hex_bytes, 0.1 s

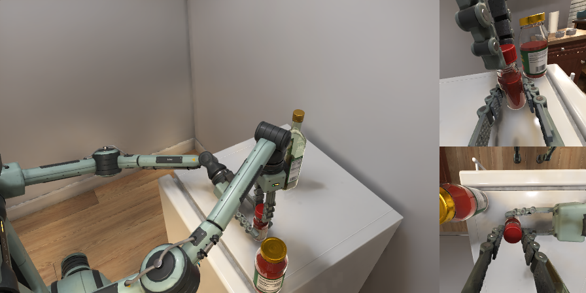R 113 698 545, 0 100 0, -32 0 95, 37. L 111 780 547, 59 30 -75, -79 -1 -62, 40. Camera 832, 0 66 75, 100 0 0

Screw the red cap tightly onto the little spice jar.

80080081B800800800C5B800800800800800800C00
